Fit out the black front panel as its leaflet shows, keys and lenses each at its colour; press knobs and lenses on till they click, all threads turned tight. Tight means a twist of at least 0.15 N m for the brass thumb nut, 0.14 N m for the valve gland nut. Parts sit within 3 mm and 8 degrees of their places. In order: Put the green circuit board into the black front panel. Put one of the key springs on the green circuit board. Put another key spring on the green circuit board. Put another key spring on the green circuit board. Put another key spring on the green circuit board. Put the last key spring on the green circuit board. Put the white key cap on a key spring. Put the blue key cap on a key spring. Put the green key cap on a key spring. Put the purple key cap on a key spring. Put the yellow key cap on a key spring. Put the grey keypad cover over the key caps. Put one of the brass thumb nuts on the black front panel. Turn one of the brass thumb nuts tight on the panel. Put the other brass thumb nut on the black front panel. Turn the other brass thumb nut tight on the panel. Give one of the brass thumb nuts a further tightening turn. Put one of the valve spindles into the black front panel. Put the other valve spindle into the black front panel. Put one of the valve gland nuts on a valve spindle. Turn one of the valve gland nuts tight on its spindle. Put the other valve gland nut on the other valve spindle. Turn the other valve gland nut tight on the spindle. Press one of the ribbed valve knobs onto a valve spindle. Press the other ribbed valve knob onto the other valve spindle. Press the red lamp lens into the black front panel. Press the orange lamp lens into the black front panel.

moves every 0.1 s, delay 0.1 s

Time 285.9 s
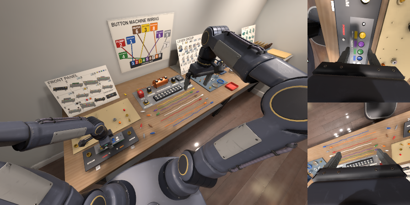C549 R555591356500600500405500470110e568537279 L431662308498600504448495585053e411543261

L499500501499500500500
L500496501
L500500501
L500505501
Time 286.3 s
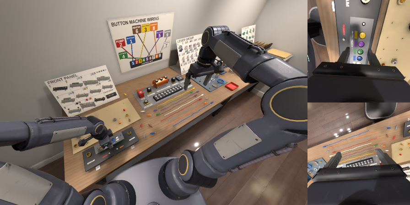C549 R555591356500600500405500470110e568537279 L431661307498600502448497585053e411543261

L500505501
hold
hold
hold
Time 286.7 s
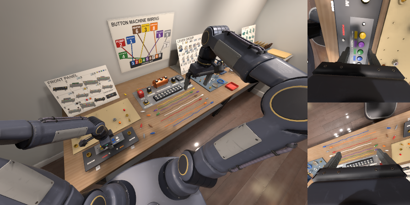C549 R555591356500600500405500470110e568537279 L431663307498600502448497585053e411543263

L500502500499500499500
L500504499498500498510
L500503499498500498509
hold
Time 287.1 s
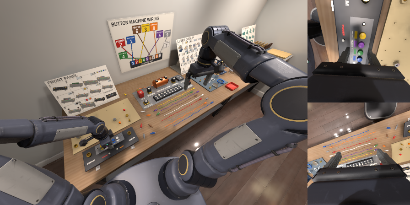C549 R555591356500600500405500470110e568537279 L431664307500600500448500585057e410544264

hold
hold
hold
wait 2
L500486499
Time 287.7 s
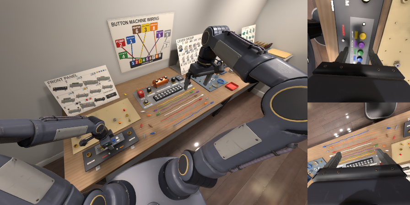C549 R555591356500600500405500470110e568537278 L431665307500600500448500585062e410544264

L497474499500498500474
L484471499501493500500
L469477498500488500500
L457487498500483500500
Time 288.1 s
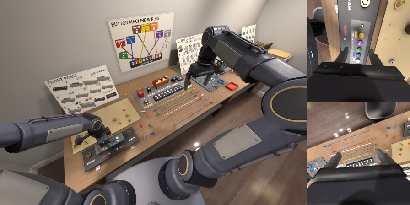C549 R555591356500600500405500470110e568537279 L427655307500600501442500581062e409541253

L451496498500480500500
L450500498500480500500
L450499498500480501500
L450499498500479501500
